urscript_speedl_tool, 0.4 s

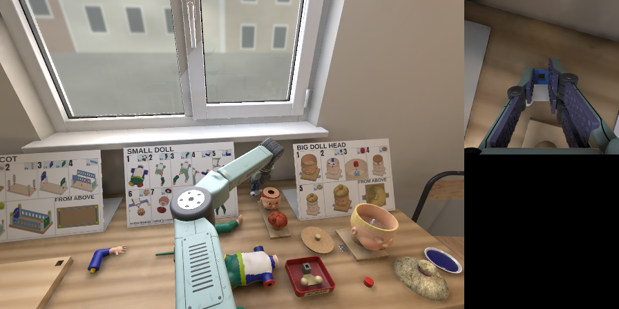R 102 524 692, -16 91 39, 92 0 38, 17. Base. Head 20 28. Camera 575, 0 47 88, 100 0 0

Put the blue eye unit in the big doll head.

speedl(in_tool([0.025, 0.000, -0.177, -0.06, 0.40, 0.12]), a=5)
rq_move(255)
set_base([0.000, 0.000, 0.000])
set_head([0.00, 0.00])
